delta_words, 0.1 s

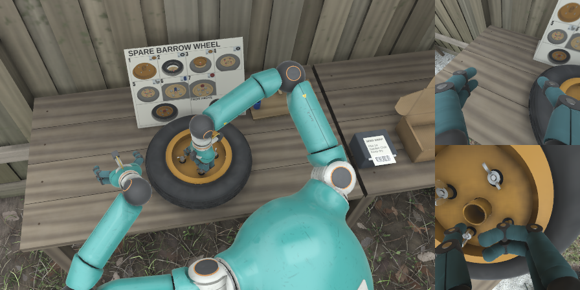R -36 1161 667, -1 100 0, 70 1 -72, 41, tips 0 -79 142, 12 -21 97, -12 -22 98. L -291 1046 614, -43 58 69, 85 1 52, 105, tips 0 62 145, 12 -60 147, -12 -60 147. Base. Camera 1246, 1 84 55, 100 -1 0

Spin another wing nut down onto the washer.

R right 1 near 25 tipaway 0 close 2t500502501i500500500m500500500 L near 1t500500500i500499500m500500500 B500500500
